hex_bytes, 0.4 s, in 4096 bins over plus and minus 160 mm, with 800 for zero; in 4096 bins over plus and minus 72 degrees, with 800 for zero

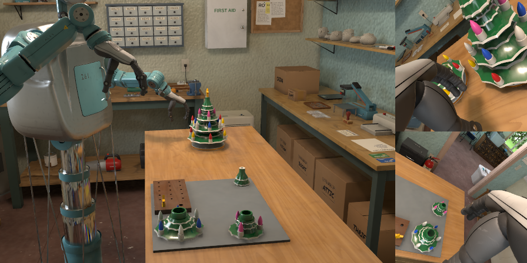R -210 207 1165, 0 100 0, 97 0 -26, 96, tips 15 -12 123, 21 106 124, 4 106 125. L -100 497 1984, 1 100 1, -92 1 -40, 56, tips 15 -11 124, 24 -82 126, 7 -82 125. Base. Camera 619, 0 28 96, 100 2 0

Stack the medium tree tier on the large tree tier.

80080080080080080000080080080080080080080080080091EA7E8648048089496AB800800800800800800800800800800800800
